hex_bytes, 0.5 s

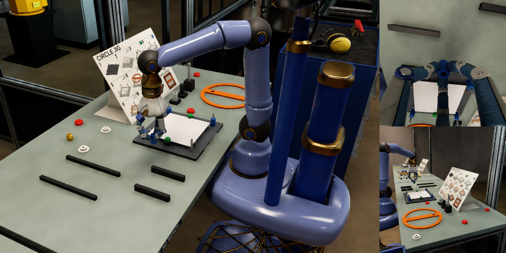R -114 634 959, -1 100 0, -67 0 74, 15, tips 0 -14 146, 14 8 146, -13 8 146. Base. Camera 747, 0 53 85, 100 0 0

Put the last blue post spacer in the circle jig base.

31C64C88D8058109FCFF2800800800800800800800800800800800800
